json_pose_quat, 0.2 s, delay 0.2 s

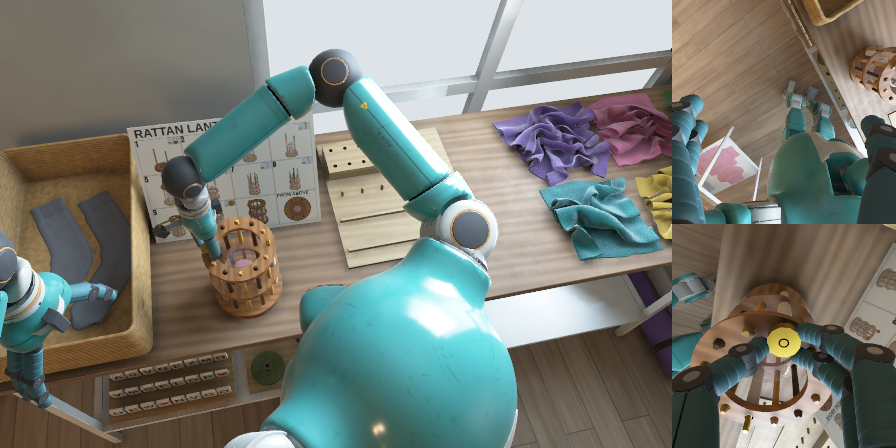R 443 -14 223, 0 0 -100, 95 -31 0, 18, tips 0 -20 145, 12 18 146, -12 13 146. L 327 273 496, 0 -1 -100, 27 -96 1, 126, tips 0 75 145, 12 -74 147, -12 -74 147. Base. Camera -57 245 1162, 30 -42 -85, -78 -63 4
{"right": {"position": [0.443, -0.014, 0.223], "rotation": [0.000, -0.808, -0.589, 0.001], "gripper": 0.018, "thumb": [0.000, -0.020, 0.145], "index": [0.012, 0.018, 0.146], "middle": [-0.012, 0.013, 0.146]}, "left": {"position": [0.327, 0.273, 0.496], "rotation": [0.003, 0.990, 0.138, 0.000], "gripper": 0.126, "thumb": [0.000, 0.075, 0.145], "index": [0.012, -0.074, 0.147], "middle": [-0.012, -0.074, 0.147]}, "base": [0.000, 0.000, 0.000]}

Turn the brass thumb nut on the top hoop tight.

{"right": {"position": [0.442, -0.013, 0.223], "rotation": [0.001, -0.978, -0.207, 0.001], "gripper": 0.003, "thumb": [0.000, -0.014, 0.143], "index": [0.012, 0.011, 0.143], "middle": [-0.012, 0.010, 0.145]}}
